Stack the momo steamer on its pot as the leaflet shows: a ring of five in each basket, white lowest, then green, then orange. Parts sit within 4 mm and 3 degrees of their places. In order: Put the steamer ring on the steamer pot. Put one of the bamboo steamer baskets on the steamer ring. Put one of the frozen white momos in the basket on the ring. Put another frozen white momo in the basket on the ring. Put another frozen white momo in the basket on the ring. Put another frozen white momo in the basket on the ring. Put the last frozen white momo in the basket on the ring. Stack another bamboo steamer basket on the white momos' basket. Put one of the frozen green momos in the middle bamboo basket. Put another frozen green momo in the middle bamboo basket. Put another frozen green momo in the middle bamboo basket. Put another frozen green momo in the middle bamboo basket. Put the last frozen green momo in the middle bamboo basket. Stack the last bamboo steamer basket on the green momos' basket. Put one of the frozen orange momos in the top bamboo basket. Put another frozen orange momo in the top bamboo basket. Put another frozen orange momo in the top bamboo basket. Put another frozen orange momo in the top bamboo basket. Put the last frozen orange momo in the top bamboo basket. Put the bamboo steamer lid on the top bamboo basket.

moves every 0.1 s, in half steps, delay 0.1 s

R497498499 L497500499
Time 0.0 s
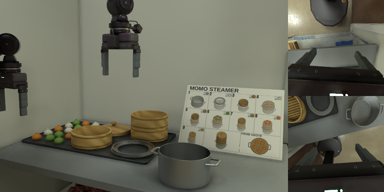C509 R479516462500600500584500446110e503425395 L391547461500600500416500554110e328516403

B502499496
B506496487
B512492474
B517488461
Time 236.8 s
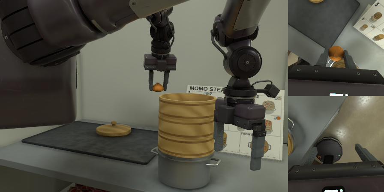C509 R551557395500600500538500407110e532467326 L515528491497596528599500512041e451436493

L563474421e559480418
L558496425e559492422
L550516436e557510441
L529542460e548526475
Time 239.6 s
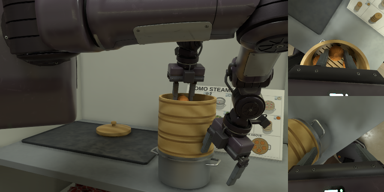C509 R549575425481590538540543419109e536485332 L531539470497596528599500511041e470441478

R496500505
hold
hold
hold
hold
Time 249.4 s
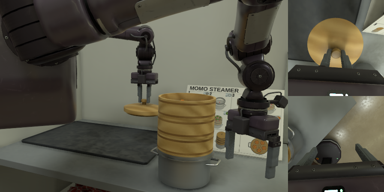C509 R561565400499600501545501411110e534470335 L502546535500600500594500465027e430467521

L553418446500504500500e558434464
L551420442e555438458
L550420440500502500500e553442455
L548424435500502500500e551444451
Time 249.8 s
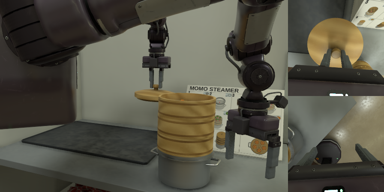C509 R561565400499600501545501411110e534470335 L516527522500600500593500463027e441453512

L542434424500502500500e545446448
L539444415500502500500e539446440
L533458407500504500500e533452442
L528470398e529460447
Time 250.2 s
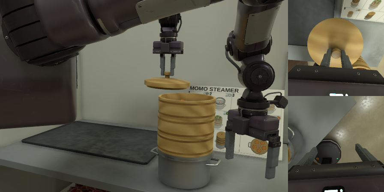C509 R561565400499600501545501411110e534470335 L524516502500600500592500461027e448441500

L522484394e527476457
L519492393499502498500e530490467
L518496392499504498500e535496471
L517498392e537496467
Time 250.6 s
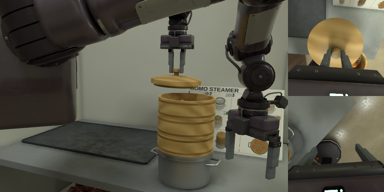C509 R561565400499600501545501411110e534470335 L529514481500600500592500460027e453437493

L514500396498502501500e535488455
L514500401e533488451
L512502422
L506504445
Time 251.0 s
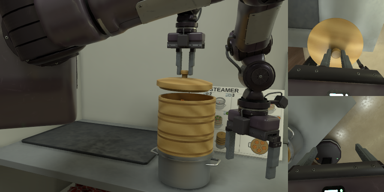C509 R561565400499600501545501411110e534470335 L532515459499600500591501459027e459435484

L501502475
hold
hold
L496498502
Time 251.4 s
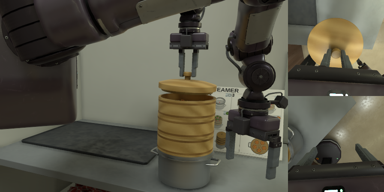C509 R561565400499600501545501411110e534470335 L533516457500600500591500459027e460435483

hold
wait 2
L495500503
hold
L496498502
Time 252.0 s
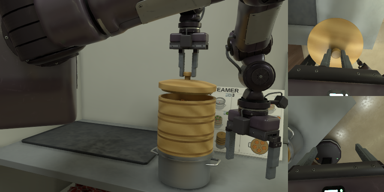C509 R561565400499600501545501411110e534470335 L532516457500600500591500459027e460435483

hold
hold
L498510501500500496500
L496522502500500491500
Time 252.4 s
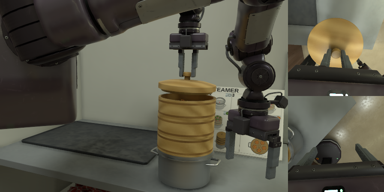C509 R561565400499600501545501411110e534470335 L533517458501600500591499459027e460436484

L495524503
L496518502
L497512499
L497508499
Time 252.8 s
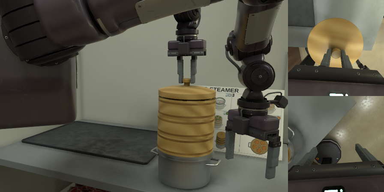C509 R561565400499600501545501411110e534470335 L532522458503600500591497459027e460438487

L497504499
hold
hold
L497498499500500500517
hold
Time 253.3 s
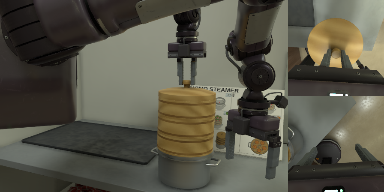C509 R561565400499600501545501411110e534470335 L532522458503600500591497459027e460438488

hold
hold
hold
hold
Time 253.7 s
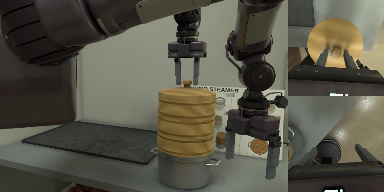C509 R561565400499600501545501411110e534470335 L532522458503600500591497459044e460438488

L496496502
L496478500
L495460503
L483456515
L468464534501500502500
